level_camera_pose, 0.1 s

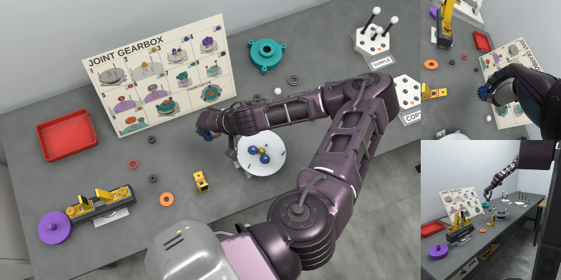R -8 990 353, 2 100 1, -91 1 41, 8, tips 12 28 104, 20 50 105, 5 49 105, -9 36 47, -18 35 43. Base. Camera 1207, 0 95 32, 100 0 0
R498748338502600501409501541008t500500500i500500500m500500500r500500500l500500500 B500500500

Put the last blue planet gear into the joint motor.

R512751339503600499412503547000t501510497i499496499m500495498
